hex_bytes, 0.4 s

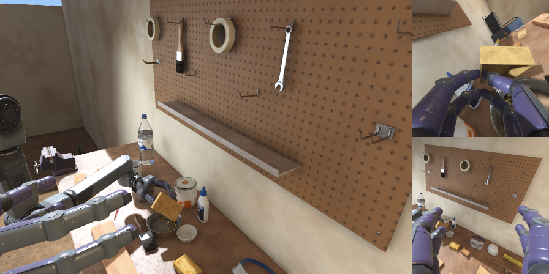R -161 227 278, 57 7 82, 80 -25 -54, 151, tips 22 -87 176, 22 87 176, -22 87 176, -22 -87 176. L -133 708 920, 86 12 -50, -47 60 -65, 0, tips 22 7 175, 22 -8 175, -22 -7 174, -22 6 174. Camera 834, 1 41 91, 100 -2 0

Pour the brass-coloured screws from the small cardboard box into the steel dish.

8008008008008008000008008008008008008008008008008008008007777DE7D884687E5EEFFC800800800800800800800800800800800800
